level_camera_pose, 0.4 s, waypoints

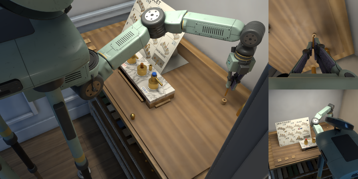R 401 696 674, 0 100 0, 100 0 0, 4. Base. Camera 838, 0 73 68, 100 0 0
R600674419500600500600500500004 B500500500

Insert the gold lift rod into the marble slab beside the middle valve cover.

R582664428500600500600500500000
